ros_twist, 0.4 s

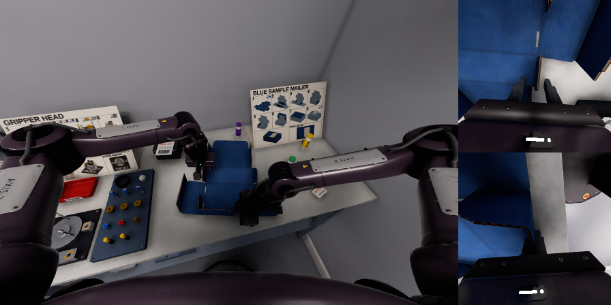R 341 -30 21, 8 37 -93, -100 3 -7, 3. L 527 107 57, 21 -4 -98, 4 100 -3, 40. Base. Head 0 49. Camera 134 0 624, 66 0 -75, 0 -100 0

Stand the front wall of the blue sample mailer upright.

right_twist: {linear: {x: 0.000, y: 0.000, z: 0.000}, angular: {x: 0.00, y: 0.00, z: 0.00}}
right_gripper: {position: 0.005}
left_twist: {linear: {x: 0.000, y: 0.000, z: -0.006}, angular: {x: 0.00, y: 0.00, z: 0.00}}
left_gripper: {position: 0.036}
cmd_vel: {linear: {x: 0.000, y: 0.000}, angular: {z: 0.000}}
head: {pan: 0.00, tilt: 0.00}
